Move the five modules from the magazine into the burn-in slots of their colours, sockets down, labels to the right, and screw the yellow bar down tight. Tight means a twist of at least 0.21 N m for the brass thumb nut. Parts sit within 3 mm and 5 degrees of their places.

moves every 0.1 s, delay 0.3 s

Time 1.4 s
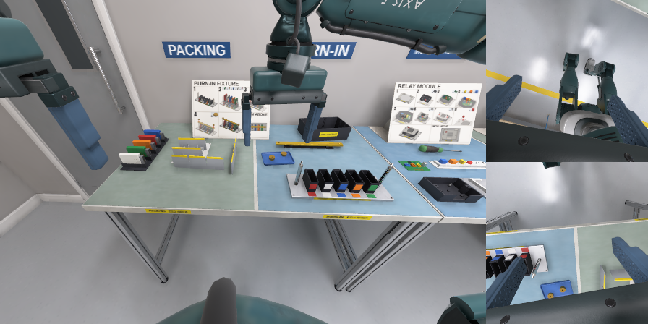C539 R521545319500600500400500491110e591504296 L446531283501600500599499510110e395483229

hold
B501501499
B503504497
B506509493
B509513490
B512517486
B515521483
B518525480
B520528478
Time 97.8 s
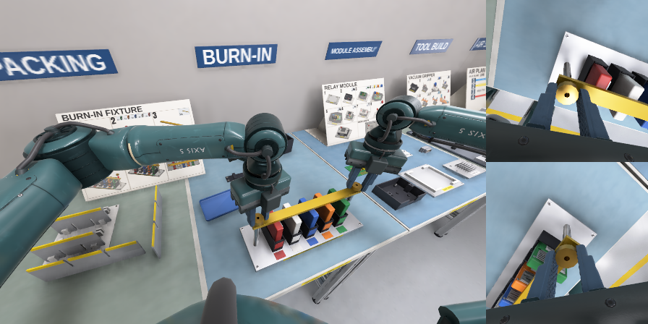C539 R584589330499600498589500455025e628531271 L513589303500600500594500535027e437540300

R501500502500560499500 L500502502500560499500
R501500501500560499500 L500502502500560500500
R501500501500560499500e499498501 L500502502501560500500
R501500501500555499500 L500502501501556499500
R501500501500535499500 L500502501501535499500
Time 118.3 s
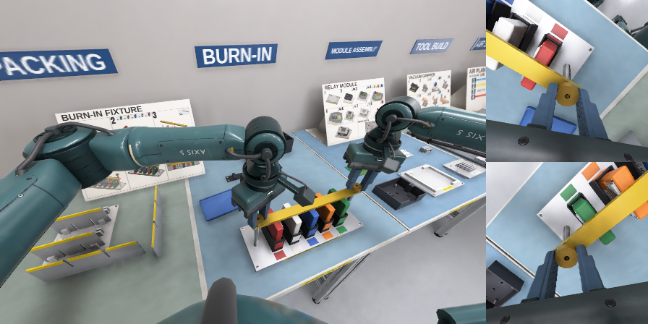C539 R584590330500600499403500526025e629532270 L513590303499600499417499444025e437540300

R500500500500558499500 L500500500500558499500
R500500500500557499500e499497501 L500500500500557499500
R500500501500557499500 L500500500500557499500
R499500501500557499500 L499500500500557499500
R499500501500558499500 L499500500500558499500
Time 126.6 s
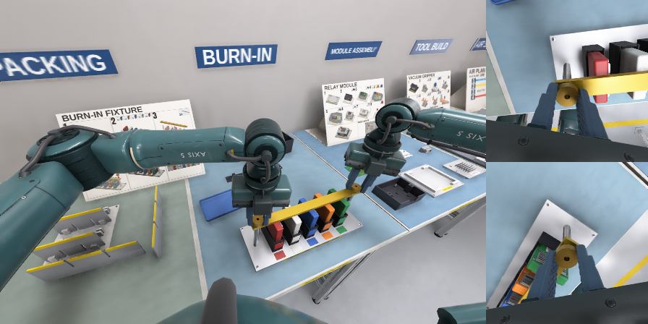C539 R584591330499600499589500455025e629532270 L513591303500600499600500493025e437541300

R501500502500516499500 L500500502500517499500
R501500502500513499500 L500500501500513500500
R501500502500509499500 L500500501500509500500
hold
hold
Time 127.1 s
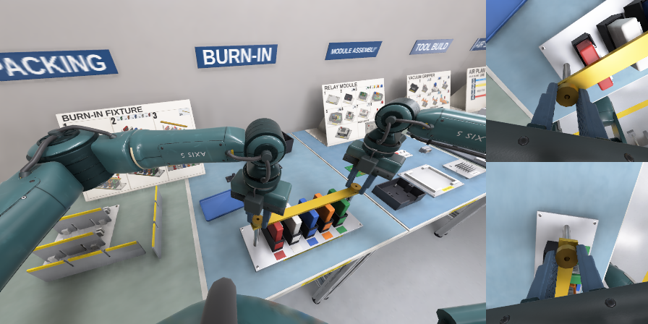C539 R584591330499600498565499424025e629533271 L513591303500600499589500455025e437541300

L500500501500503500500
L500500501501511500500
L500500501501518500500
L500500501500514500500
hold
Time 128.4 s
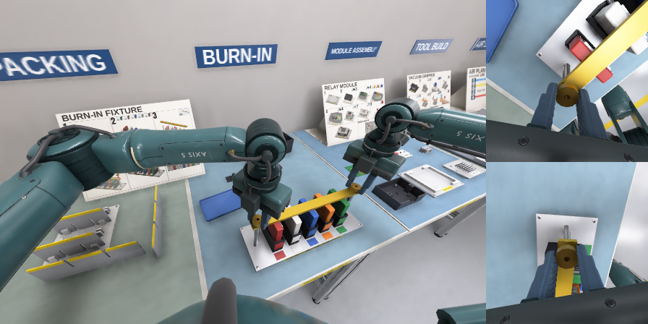C539 R584591330500600498561499421025e629533270 L513591303499600499577500436025e438541300

hold
L500499500
R500489500500501499500 L500489500
R500475500 L500475500
R500460500 L500461500
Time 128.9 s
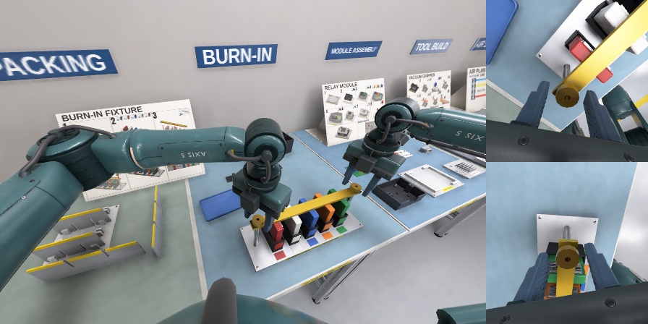C539 R584591330500600498561499421045e629533271 L513591303500600500576500436045e437541300

R500451500 L500451499e502470498
R500454500 L500454499e501464496
R500466499 L500465499e501472496
R500481500500500500500 L500480500e500485497
R500493500 Le500495499
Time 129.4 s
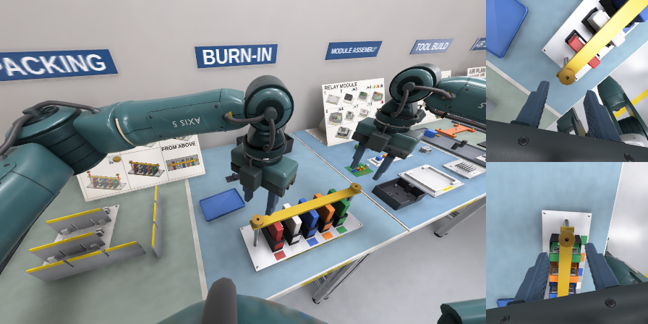C539 R584572330500600499560499420045e628529271 L513573303500600500577500436045e438532300

R500499500
hold
hold
hold
hold
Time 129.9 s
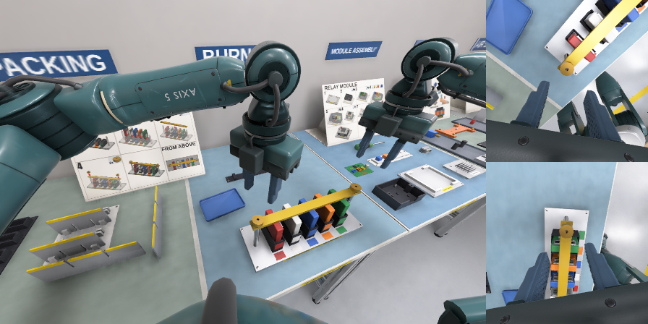C539 R584565330500600499560499420045e627526271 L513566303499600499577500436045e439525299

hold
hold
hold
hold
hold
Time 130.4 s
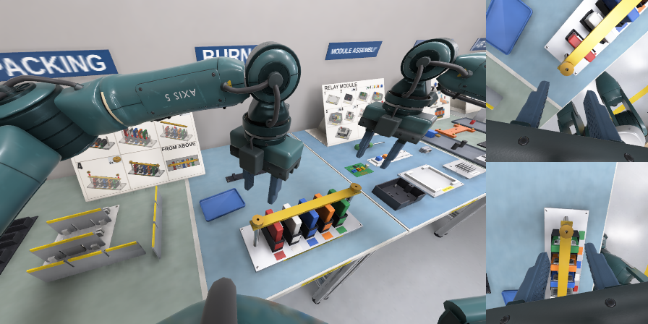C539 R584566330500600499560499420045e627526271 L513566303499600499577500436045e439525299

hold
hold
hold
hold
hold
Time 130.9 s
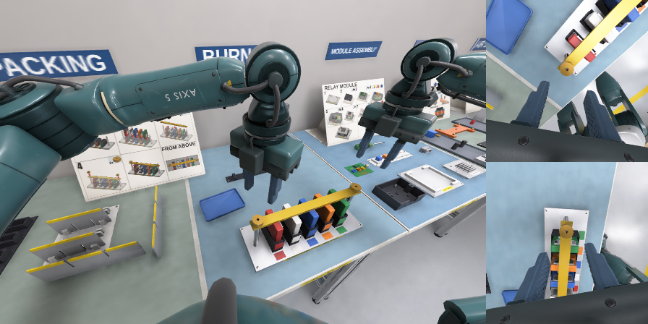C539 R584566330500600499560499420045e627526271 L513566303499600499577500436045e439525299

done
